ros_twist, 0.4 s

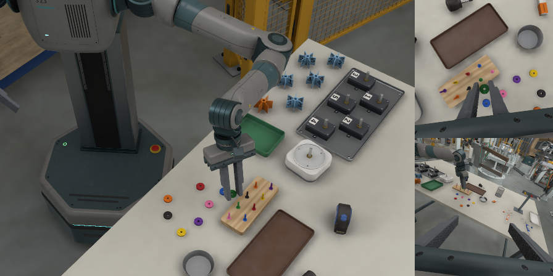R 604 -48 313, 33 80 -50, 94 -29 15, 128. L 605 539 74, 23 12 -97, 49 -87 1, 24. Camera 1522 515 1355, -65 -3 -76, -6 100 1

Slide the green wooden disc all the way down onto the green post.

right_twist: {linear: {x: 0.000, y: 0.000, z: 0.000}, angular: {x: 0.00, y: 0.00, z: 0.00}}
right_gripper: {position: 0.128}
left_twist: {linear: {x: -0.001, y: 0.011, z: -0.003}, angular: {x: 0.00, y: 0.00, z: 0.01}}
left_gripper: {position: 0.019}
